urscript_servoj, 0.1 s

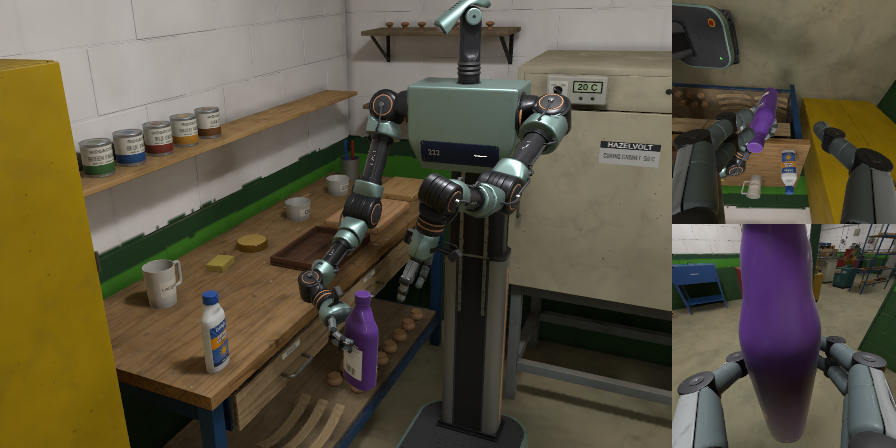R joints 20 6 52 -93 62 165, 611 -95 103, 46 84 -27, 88 -47 5, 54, tips 0 -37 145, 12 34 147, -12 34 147. L joints 59 -12 51 11 -106 -166, 668 59 306, 2 -29 -96, 100 1 1, 66, tips 0 42 146, 12 -41 147, -12 -41 147. Torso joints 914. Camera 1876 536 947, -82 -45 -35, -46 89 -4
servoj([0.3510, 0.1005, 0.9049, -1.6200, 1.0803, 2.8731]) # right
rq_move(145) # right
set_thumb([0.000, -0.037, 0.145]) # right
set_index([0.012, 0.034, 0.147]) # right
set_middle([-0.012, 0.034, 0.147]) # right
servoj([1.0379, -0.2037, 0.8876, 0.1910, -1.8573, -2.8960]) # left
rq_move(122) # left
set_thumb([0.000, 0.042, 0.146]) # left
set_index([0.012, -0.041, 0.147]) # left
set_middle([-0.012, -0.041, 0.147]) # left
set_torso([0.914])

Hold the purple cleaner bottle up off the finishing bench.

servoj([0.4464, -0.0040, 0.8143, -1.8137, 0.9665, 2.8960]) # right
rq_move(176) # right
set_thumb([0.000, -0.003, 0.133]) # right
set_index([0.012, 0.004, 0.138]) # right
set_middle([-0.012, 0.005, 0.138]) # right
servoj([1.0264, -0.2050, 0.8881, 0.1884, -1.8466, -2.8992]) # left
rq_move(123) # left
